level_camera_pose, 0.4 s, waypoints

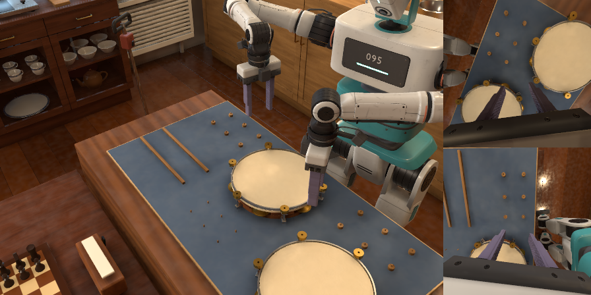R 82 792 1190, 0 100 -1, 90 0 43, 64. L 200 792 803, 0 100 0, -35 0 -94, 64. Base. Camera 953, -3 62 78, 100 5 0
R521698547500600499590500543064 L550698451500600500465500406064 B500500500

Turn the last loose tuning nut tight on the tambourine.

R519696552500600500590500543064 L555695449500600500465500406064
